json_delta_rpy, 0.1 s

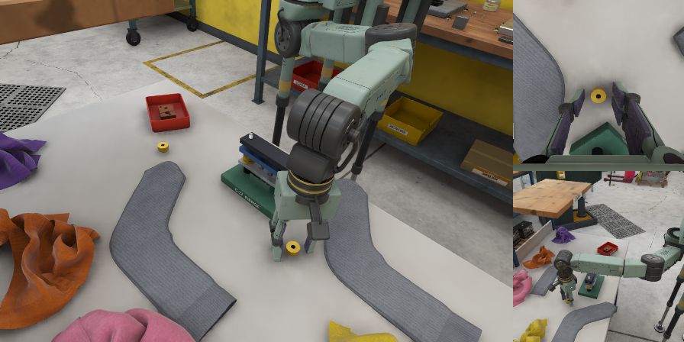R 668 454 22, 0 0 -100, 83 -56 0, 46. Base. Camera 959 652 480, -52 -55 -66, -77 64 7

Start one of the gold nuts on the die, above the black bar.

{}
